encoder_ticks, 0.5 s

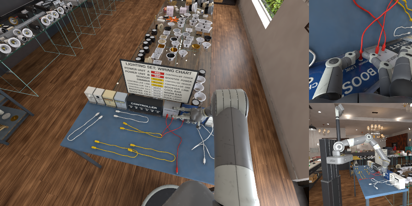R joints -43 70 -17 84 -89 -63 50, 495 440 53, -28 50 -82, -48 67 57, 5, tips 0 -14 175, 30 117 164, 0 14 177, -30 125 157. Torso joints 929. Base. Head 48 54. Camera -14 210 969, 39 44 -81, 75 -67 0
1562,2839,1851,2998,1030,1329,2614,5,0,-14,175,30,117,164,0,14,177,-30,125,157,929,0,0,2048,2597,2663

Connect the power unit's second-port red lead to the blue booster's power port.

1564,2841,1852,2991,1032,1330,2616,0,0,8,164,30,121,160,0,-18,159,-30,127,156,929,0,0,2048,2597,2663
